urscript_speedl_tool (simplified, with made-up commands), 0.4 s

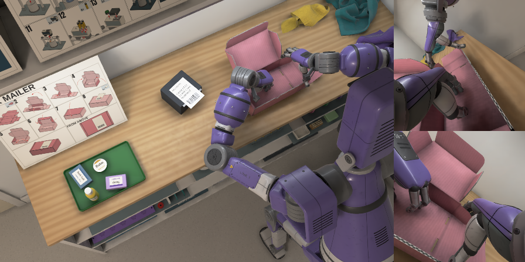R 400 1320 773, 1 100 0, -50 0 87, 96, tips 15 -37 106, 21 121 116, 4 118 118, -12 119 115. L 265 1349 695, 0 100 0, -82 0 -57, 37, tips 15 -20 124, 24 -72 125, 6 -73 125, -10 -40 66. Base. Camera 1367, 1 93 36, 100 -1 0

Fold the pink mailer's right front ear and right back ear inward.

right: speedl(in_tool([0.004, 0.001, -0.016, 0.00, 0.00, 0.00]), a=5)
right: rq_move(0)
right: set_thumb([0.000, 0.009, 0.007])
right: set_index([0.000, -0.003, 0.001])
right: set_middle([0.000, -0.008, 0.005])
right: set_ring([0.000, -0.012, 0.008])
left: speedl(in_tool([0.000, 0.000, 0.000, 0.00, 0.00, 0.00]), a=5)
left: rq_move(151)
left: set_thumb([0.000, 0.000, 0.000])
left: set_index([0.000, 0.000, 0.000])
left: set_middle([0.000, 0.000, 0.000])
left: set_ring([0.000, 0.000, 0.000])
set_base([0.000, 0.000, 0.000])
